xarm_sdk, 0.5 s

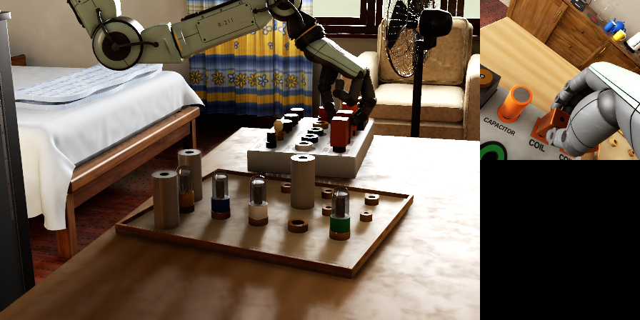R 685 167 107, 0 1 -100, 100 -5 0, 26, tips 19 33 148, 31 77 150, 9 78 149, -13 52 68. Camera 911 -1252 433, -29 91 -28, 95 30 -2
arm.set_servo_cartesian([684.6, 166.9, 106.8, 179.8, -0.4, 87.3])
arm.set_gripper_position(190)
arm.move_thumb(18.7, 32.6, 148.3)
arm.move_index(30.5, 76.6, 149.7)
arm.move_middle(9.2, 78.3, 149.0)
arm.move_ring(-13.4, 52.0, 67.7)

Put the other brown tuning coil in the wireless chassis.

arm.set_servo_cartesian([683.1, 167.6, 106.3, 180.3, -0.3, 87.4])
arm.set_gripper_position(222)
arm.move_thumb(18.7, 29.8, 148.5)
arm.move_index(30.8, 78.9, 149.0)
arm.move_middle(9.3, 80.5, 148.5)
arm.move_ring(-13.4, 52.1, 67.7)
